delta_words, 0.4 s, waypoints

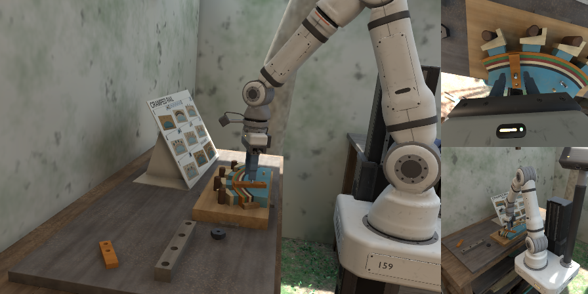R 108 329 1012, 0 100 0, -13 0 99, 38. Base. Camera 457, 2 25 97, 100 -7 0

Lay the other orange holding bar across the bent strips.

R left 83 up 15 near 78 ccw 23
